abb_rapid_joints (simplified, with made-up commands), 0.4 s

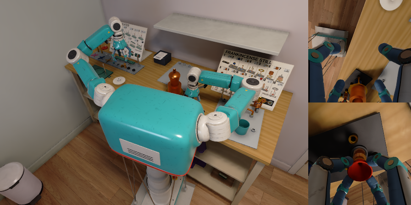R joints 81 40 -72 113 -93 89 90, 373 -88 951, 0 1 -100, -100 0 0, 34, tips 0 -23 123, 23 0 123, 0 24 123, -24 0 123. L joints 80 83 -43 103 -70 115 100, 394 382 1177, 0 0 -100, 57 82 0, 80, tips 0 47 123, 47 0 123, 0 -46 123, -47 0 123. Torso joints 451. Base. Camera -469 -287 1798, 63 35 -70, 41 -91 -8
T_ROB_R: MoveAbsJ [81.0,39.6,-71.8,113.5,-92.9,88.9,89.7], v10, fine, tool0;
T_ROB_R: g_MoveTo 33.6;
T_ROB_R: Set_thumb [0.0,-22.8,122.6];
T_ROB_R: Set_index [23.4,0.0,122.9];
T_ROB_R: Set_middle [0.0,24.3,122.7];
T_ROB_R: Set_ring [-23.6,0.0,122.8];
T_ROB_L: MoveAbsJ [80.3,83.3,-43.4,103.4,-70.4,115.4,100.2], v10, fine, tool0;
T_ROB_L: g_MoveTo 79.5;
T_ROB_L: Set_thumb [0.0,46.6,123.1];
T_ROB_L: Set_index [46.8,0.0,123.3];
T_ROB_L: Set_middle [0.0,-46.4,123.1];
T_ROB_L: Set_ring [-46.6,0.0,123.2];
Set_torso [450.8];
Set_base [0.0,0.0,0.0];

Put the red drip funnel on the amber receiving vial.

T_ROB_R: MoveAbsJ [80.5,39.4,-72.2,113.4,-93.6,88.6,89.7], v20, fine, tool0;
T_ROB_R: g_MoveTo 18.6;
T_ROB_R: Set_thumb [0.0,-17.8,120.6];
T_ROB_R: Set_index [15.9,0.0,120.4];
T_ROB_R: Set_middle [0.0,16.7,120.2];
T_ROB_R: Set_ring [-16.6,0.0,120.3];
T_ROB_L: g_MoveTo 80.0;
T_ROB_L: Set_thumb [0.0,46.7,123.1];
T_ROB_L: Set_index [47.1,0.0,123.3];
T_ROB_L: Set_middle [0.0,-46.7,123.1];
T_ROB_L: Set_ring [-46.3,0.0,123.2];
